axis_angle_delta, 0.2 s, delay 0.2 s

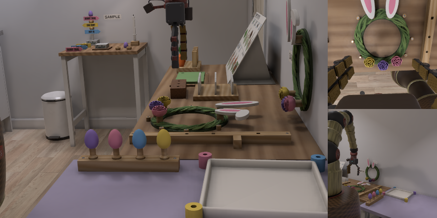R 631 334 976, -1 0 -100, -9 -100 0, 132. Base. Camera 639 -946 1196, -4 96 -27, 100 3 -4

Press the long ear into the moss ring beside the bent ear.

done
